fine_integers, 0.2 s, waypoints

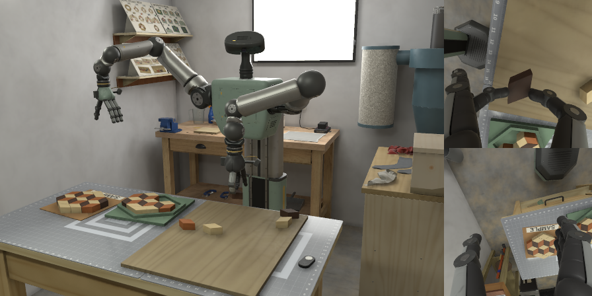R 446 -533 1273, 0 0 -100, 0 100 0, 126, tips 0 -75 145, 23 74 147, 0 74 147, -23 74 147. L 470 200 1051, 1 1 -100, 93 36 1, 29, tips 0 26 129, 23 -90 139, 0 -21 131, -23 -86 141. Base. Camera 1684 994 1570, -80 -56 -23, -57 82 -2
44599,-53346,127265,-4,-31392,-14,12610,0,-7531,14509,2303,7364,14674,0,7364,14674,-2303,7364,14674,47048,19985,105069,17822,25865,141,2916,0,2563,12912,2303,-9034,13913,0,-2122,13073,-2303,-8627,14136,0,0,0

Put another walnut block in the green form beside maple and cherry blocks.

44526,-53300,127312,-8,-31406,-15,12610,0,-7528,14510,2303,7360,14675,0,7360,14675,-2303,7361,14675,50127,10864,105505,20137,24057,63,1479,0,2191,12778,2303,-9251,13801,0,-1678,12904,-2303,-8658,14119,-7,8,-3
